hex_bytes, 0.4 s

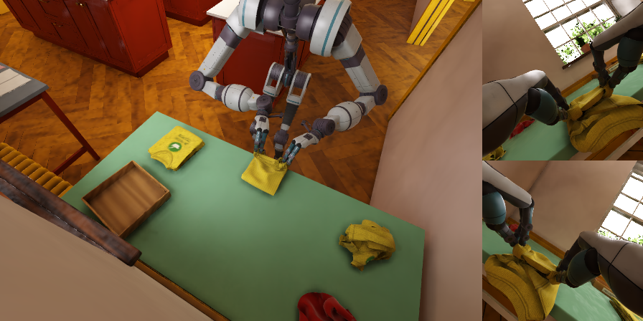R 114 903 709, -16 71 -68, -16 -70 -70, 0, tips 21 44 155, 30 63 155, 6 63 154. L 248 901 640, -49 72 -49, 51 70 50, 0, tips 20 -50 153, 31 -67 156, 6 -60 152. Base. Camera 974, 2 82 58, 100 -2 0

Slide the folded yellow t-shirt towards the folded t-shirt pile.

82D6EC8067D7806806FFF80080080080080080080080080083A91E7E281C7F9808FFF800800800800800800800800800800800800
